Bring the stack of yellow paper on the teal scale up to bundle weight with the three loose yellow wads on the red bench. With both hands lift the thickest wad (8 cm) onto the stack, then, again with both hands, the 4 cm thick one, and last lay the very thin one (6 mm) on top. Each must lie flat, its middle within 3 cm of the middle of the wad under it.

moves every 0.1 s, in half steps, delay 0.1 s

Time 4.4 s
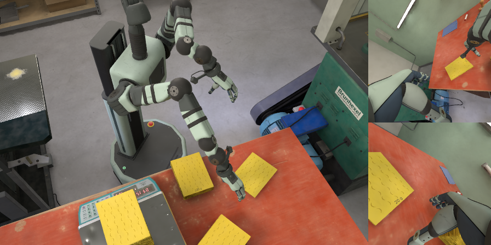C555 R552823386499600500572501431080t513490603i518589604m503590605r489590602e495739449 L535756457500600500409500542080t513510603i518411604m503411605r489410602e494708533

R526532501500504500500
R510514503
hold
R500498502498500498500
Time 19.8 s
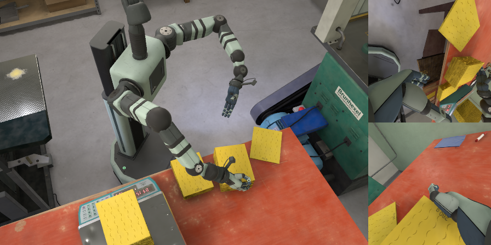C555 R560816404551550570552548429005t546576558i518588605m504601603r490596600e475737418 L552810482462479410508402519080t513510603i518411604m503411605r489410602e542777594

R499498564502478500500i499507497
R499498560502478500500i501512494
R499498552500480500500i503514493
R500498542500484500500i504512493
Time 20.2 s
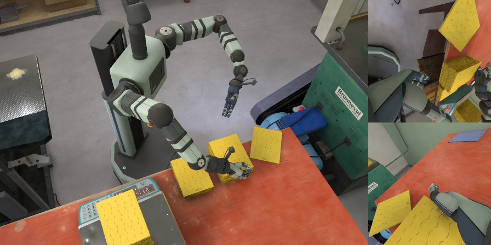C555 R560816417539549578562548438008t546576558i517594602m504601603r489597600e477736420 L552810482462479410508402519080t513510603i518411604m503411605r489410602e542777594

R498498530500490500500i502504498r500499501
R497500520500494500500i500496502r501498501
Ri499494503r501496502
Rr501495502
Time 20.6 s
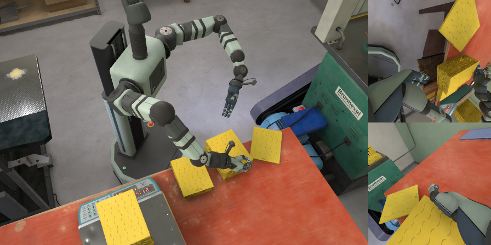C555 R560816423534550580566548442011t546576558i520599600m504601603r489597600e478736421 L552810482462479410508402519080t513510603i518411604m503411605r489410602e542777594

Ri499498501r500495502
Rr499496501
Rr498498500
Rr498500499
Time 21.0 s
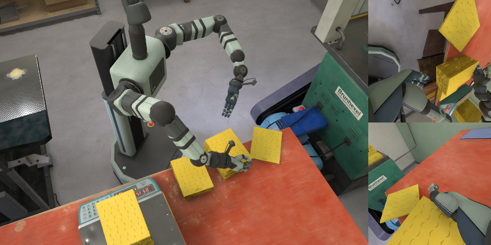C555 R560816423534550580566548442009t546576558i519596601m504601603r489593601e478736421 L552810482462479410508402519080t513510603i518411604m503411605r489410602e542777594

R498498500r498503498
Rr499505498
Rr501503499
Rr502501500
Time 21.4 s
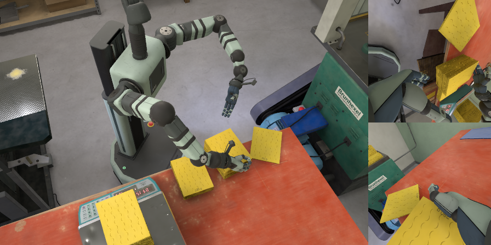C555 R560816423534550580566548442009t546576558i518596601m504601603r488597599e478736421 L552810482462479410508402519080t513510603i518411604m503411605r489410602e542777594

Rr501499501
hold
R494498496r500499501
R488498491
R477498485
R465498476
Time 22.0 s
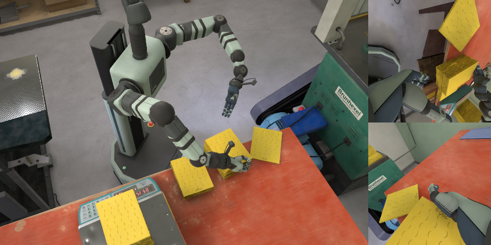C555 R558816422534550580566548442009t546576558i518596601m504601603r489596600e476736420 L552810482462479410508402519080t513510603i518411604m503411605r489410602e542777594

R455498472
R447500473
R447500479e481494489
R456498490
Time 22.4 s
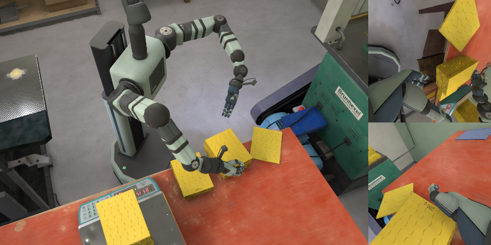C555 R549816416534550580566548442009t546576558i518596601m504601603r489596600e471734417 L551810482462479410508402519080t513510603i518411604m503411605r489410602e542777594

R468498500
R479498509
R487498509
R494496506
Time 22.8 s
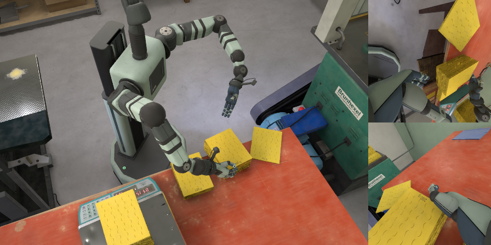C555 R543816416534550580566548442009t546576558i518596601m504601603r489597600e469731418 L552810482462479410508402519080t513510603i518411604m503411605r489410602e542777594

R500494498r500497500
R505492490r501496501
R507490486
R505492486r500501500
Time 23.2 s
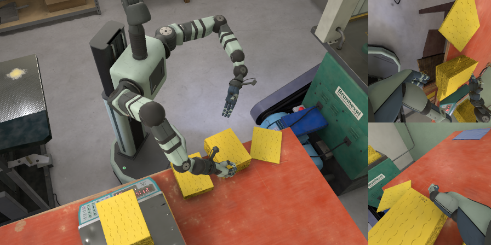C555 R544815415534550580566548442009t546576558i518596601m504601603r489594600e469732417 L552810482462479410508402519080t513510603i518411604m503411605r489410602e542777594

R503494490
hold
hold
hold
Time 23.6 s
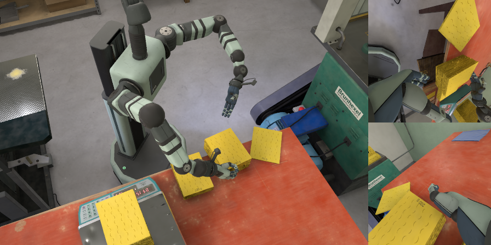C555 R545814413534550580566548442009t546576558i518596601m504601603r489595600e469732417 L552810482462479410508402519080t513510603i518411604m503411605r489410602e542777594

R498496502 L498496502
R498490502e504496498 L498490500e502494496
R498478502e504484498 L498478500e502482496
R498466502e504472498 L498466500e502468496
R498458500e504466498 L498458502e502460498
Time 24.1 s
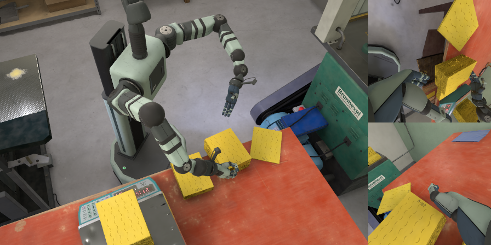C555 R545811413534550580566548442009t546576558i518596601m504601603r489595600e469728417 L552807482462479410508402519080t513510603i518411604m503411605r489410602e542773594

R498450500e502460500 L498450502e500456498
R498446502e500456500 L498446502e502454498
R498450502e502458498 L498450500e502456496
R498452502e502460498 L498454500e502456496
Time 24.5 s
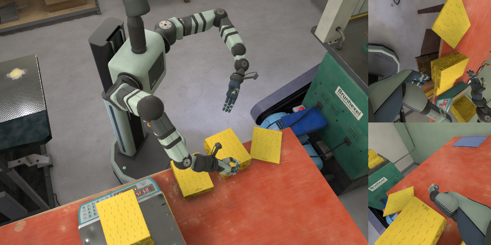C555 R545800413534550580566548442009t546576558i518596601m504601603r489595600e468718417 L551797482462479410508402519080t513510603i518411604m503411605r489410602e542764594

R498458500e504464498 L498458500e502458496
R498458502e502464498 L498458502e502460498
R498458502e504466498 L498460502e502462496
R498458502e504466498 L498460502e502462496
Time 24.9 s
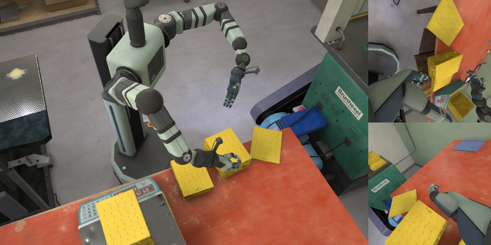C555 R545792413534550580566548442009t546576558i518596601m504601603r489595600e468710417 L552788482462479410508402519080t513510603i518411604m503411605r489410602e542755594

R498460500e504466496 L498460502e502462496
R498458500e504464496 L498458500e502460496
R498454502e504462498 L498454500e502456496
R498458502e504464498 L498456500e502458496
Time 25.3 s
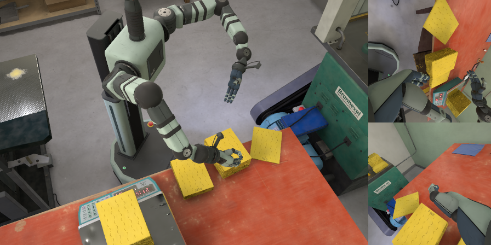C555 R545783413534550580566548442009t546576558i518596601m504601603r489595600e468701417 L552779482462479410508402519080t513510603i518411604m503411605r489410602e542746594

R498458502e504466498 L498458502e502460496
R498460502e504466496 L498462502e502462496
R498456500e504462498 L498458502e502458496
R496456500e504462496 L498456502e502458496
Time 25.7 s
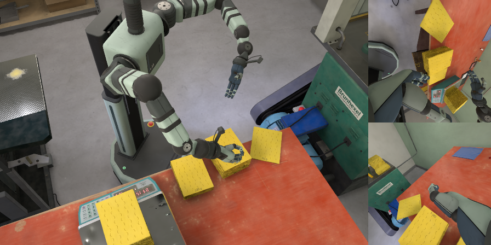C555 R545774413534550580566548442009t546576558i518596601m504601603r489595600e468692417 L551771482462479410508402519080t513510603i518411604m503411605r489410602e542737594

R496454502e504462498 L498454502e502456496
R498456502e502462498 L498456500e502458496
R498458502e504466496 L498458500e502460496
R498462502e506468496 L498462500e502462494
